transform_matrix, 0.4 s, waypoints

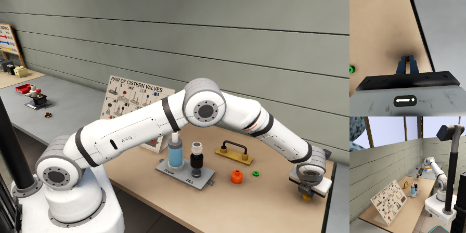R 776 -265 33, 45 13 -89, 26 -97 -1, 10. Base. Camera 97 -591 679, 40 78 -48, 88 -46 -3
matrix: 0.857 0.256 0.448 0.776 0.223 -0.967 0.125 -0.265 0.465 -0.007 -0.885 0.033; gripper: 0.010
base: 0.000 0.000 0.000

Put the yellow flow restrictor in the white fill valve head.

matrix: 0.857 0.256 0.448 0.776 0.224 -0.967 0.125 -0.264 0.465 -0.007 -0.885 0.042; gripper: 0.003
